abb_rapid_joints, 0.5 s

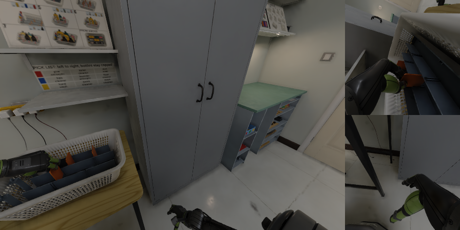R joints -8 29 -32 86 12 -27 61, 349 -173 443, 0 46 -89, 96 -24 -13, 96, tips 15 -10 124, 21 99 126, 4 103 125, -13 104 121, -28 103 103. L joints 58 34 -28 56 89 -75 -98, 656 266 833, 53 -13 -83, 1 99 -15, 0, tips 15 -42 124, 24 -54 125, 7 -55 125, -10 -43 56, -22 -42 50. Torso joints 291. Base. Head -29 29. Camera 101 -43 1287, 77 -42 -48, -48 -88 0
T_ROB_R: MoveAbsJ [-8.4,29.2,-31.8,86.3,11.6,-26.8,60.5], vmax, fine, tool0;
T_ROB_R: g_MoveTo 96.0;
T_ROB_R: Set_thumb [15.4,-10.0,123.7];
T_ROB_R: Set_index [20.8,98.5,126.4];
T_ROB_R: Set_middle [4.2,103.4,125.5];
T_ROB_R: Set_ring [-12.5,104.0,121.3];
T_ROB_R: Set_little [-28.4,102.6,103.3];
T_ROB_L: MoveAbsJ [58.5,33.6,-27.8,56.4,88.6,-74.9,-98.0], vmax, fine, tool0;
T_ROB_L: g_MoveTo 0.0;
T_ROB_L: Set_thumb [15.4,-41.6,124.1];
T_ROB_L: Set_index [23.6,-54.1,125.2];
T_ROB_L: Set_middle [7.1,-54.9,125.1];
T_ROB_L: Set_ring [-9.8,-43.2,55.7];
T_ROB_L: Set_little [-21.9,-41.7,50.5];
Set_torso [290.9];
Set_base [0.0,0.0,0.0];
Set_head [-28.6,28.5];

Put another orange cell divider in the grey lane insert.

T_ROB_R: Set_thumb [15.3,-9.8,124.0];
T_ROB_R: Set_index [21.1,103.7,124.8];
T_ROB_R: Set_middle [4.2,103.8,125.6];
T_ROB_R: Set_little [-27.7,103.3,102.9];
T_ROB_L: MoveAbsJ [57.6,33.2,-27.6,55.4,88.6,-74.2,-99.5], vmax, fine, tool0;
T_ROB_L: Set_thumb [18.2,-60.6,116.0];
T_ROB_L: Set_index [22.5,-45.9,121.9];
T_ROB_L: Set_middle [6.0,-46.7,120.9];
T_ROB_L: Set_ring [-9.9,-42.5,55.9];
T_ROB_L: Set_little [-21.2,-40.9,51.2];
Set_base [-0.1,0.0,0.0];
